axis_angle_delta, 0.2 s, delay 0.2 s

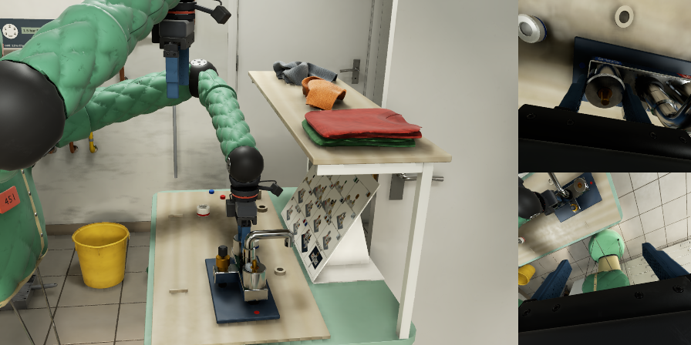R 538 -97 1376, 0 0 -100, 0 -100 0, 110. L 658 126 936, 0 0 -100, 18 -98 0, 53. Camera 712 -1147 1593, -2 94 -35, 100 3 3

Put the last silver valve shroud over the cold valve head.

right position: 0.0 0.0 0.0
left position: 0.0 0.0 0.2; rotation: -0.98 0.14 -0.17 0.1; gripper: 6.4
